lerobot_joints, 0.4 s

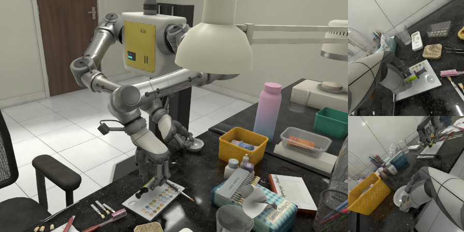R joints 72 -14 -81 73 -146 28 -67, 286 478 30, -52 70 -50, 83 54 -12, 4, tips 17 37 123, 18 66 124, 7 48 73, -11 45 66. L joints 61 77 -69 82 -119 97 -55, 580 557 51, 4 1 -100, 25 -97 0, 10, tips 16 -36 134, 26 -63 135, 7 -63 135, -11 -47 60. Torso joints 619. Camera 1023 999 534, -70 -59 -41, -66 75 5
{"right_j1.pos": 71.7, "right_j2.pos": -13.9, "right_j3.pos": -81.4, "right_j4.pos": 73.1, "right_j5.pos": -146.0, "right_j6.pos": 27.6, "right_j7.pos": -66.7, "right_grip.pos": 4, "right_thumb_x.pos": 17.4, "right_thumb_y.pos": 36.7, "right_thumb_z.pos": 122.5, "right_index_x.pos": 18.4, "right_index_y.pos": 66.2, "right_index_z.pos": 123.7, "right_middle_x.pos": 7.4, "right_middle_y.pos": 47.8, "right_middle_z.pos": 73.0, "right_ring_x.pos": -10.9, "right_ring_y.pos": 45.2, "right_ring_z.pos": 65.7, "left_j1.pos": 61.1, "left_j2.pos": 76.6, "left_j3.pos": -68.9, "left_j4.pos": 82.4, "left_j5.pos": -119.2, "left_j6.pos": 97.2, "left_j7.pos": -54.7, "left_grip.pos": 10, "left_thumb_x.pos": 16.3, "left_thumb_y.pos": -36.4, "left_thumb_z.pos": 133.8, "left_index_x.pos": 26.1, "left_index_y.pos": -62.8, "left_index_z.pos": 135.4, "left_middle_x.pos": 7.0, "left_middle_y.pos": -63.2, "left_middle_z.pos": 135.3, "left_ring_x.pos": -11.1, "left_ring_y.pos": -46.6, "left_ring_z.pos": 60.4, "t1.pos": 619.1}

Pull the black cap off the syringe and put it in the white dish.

{"right_j1.pos": 71.7, "right_j2.pos": -14.0, "right_j3.pos": -81.4, "right_j4.pos": 73.0, "right_j5.pos": -146.0, "right_j6.pos": 27.6, "right_j7.pos": -66.7, "right_grip.pos": 6, "right_thumb_x.pos": 17.1, "right_thumb_y.pos": 34.9, "right_thumb_z.pos": 122.6, "right_index_x.pos": 18.1, "right_index_y.pos": 67.3, "right_index_z.pos": 123.8, "right_middle_x.pos": 6.3, "right_middle_y.pos": 47.3, "right_middle_z.pos": 78.3, "right_ring_x.pos": -10.9, "right_ring_y.pos": 43.7, "right_ring_z.pos": 70.1, "left_j1.pos": 60.5, "left_j2.pos": 76.0, "left_j3.pos": -69.1, "left_j4.pos": 81.7, "left_j5.pos": -119.6, "left_j6.pos": 96.5, "left_j7.pos": -54.6, "left_grip.pos": 0, "left_thumb_x.pos": 10.3, "left_thumb_y.pos": -54.1, "left_thumb_z.pos": 127.9, "left_index_x.pos": 24.5, "left_index_y.pos": -53.9, "left_index_z.pos": 132.2, "left_middle_x.pos": 6.4, "left_middle_y.pos": -56.0, "left_middle_z.pos": 132.3, "left_ring_x.pos": -11.1, "left_ring_y.pos": -46.0, "left_ring_z.pos": 60.5, "t1.pos": 619.1}
